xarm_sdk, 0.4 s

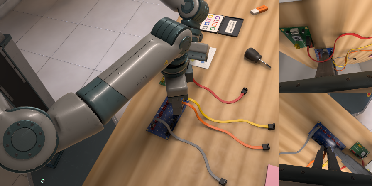R 581 -35 41, 1 0 -100, -34 94 -1, 14. L 569 11 27, -7 -75 -65, 99 -10 2, 0. Camera 694 -451 683, -29 55 -79, 95 28 -15
right.set_servo_cartesian([580.8, -35.0, 40.9, -179.6, 0.3, -160.1])
right.set_gripper_position(90)
left.set_servo_cartesian([569.1, 11.1, 26.7, 178.4, 49.2, 82.8])
left.set_gripper_position(0)

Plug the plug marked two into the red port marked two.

right.set_servo_cartesian([556.4, -40.7, 41.6, -179.6, 0.1, -160.1])
right.set_gripper_position(0)
left.set_servo_cartesian([563.2, 13.0, 4.3, 180.0, 46.9, 83.8])
